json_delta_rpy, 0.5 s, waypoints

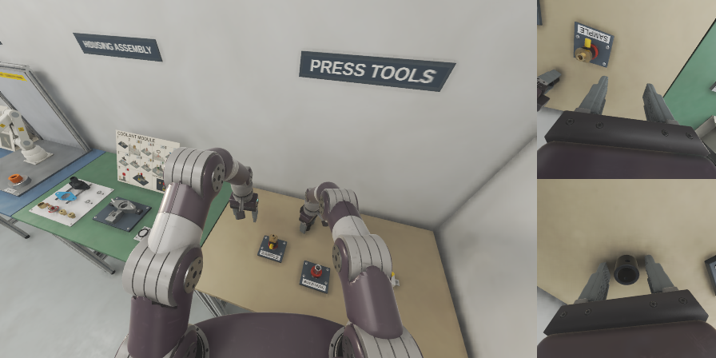R 574 -181 18, 0 0 -100, -73 69 0, 60. L 497 91 201, 1 -1 -100, 17 98 0, 60. Base. Camera 26 0 868, 71 1 -70, 1 -100 0

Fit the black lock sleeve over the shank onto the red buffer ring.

{"right": {"position": {"x": -0.2, "y": 0.0, "z": 0.1}, "rotation": {"roll": 0.0, "pitch": 0.4, "yaw": 0.5}, "grip": 0.26}, "left": {"position": {"x": -0.4, "y": -0.4, "z": -0.6}}, "base": {"forward": 0.1, "left": 0.0, "turn_left": 0.0}}
